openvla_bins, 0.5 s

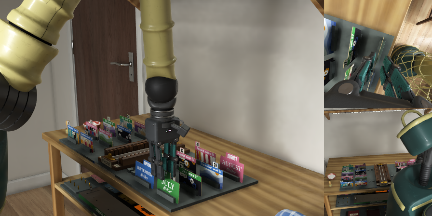R 4 169 1234, 2 97 23, -83 15 -54, 24. Camera 541, -2 -97 -24

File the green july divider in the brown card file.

128 128 128 128 128 128 0
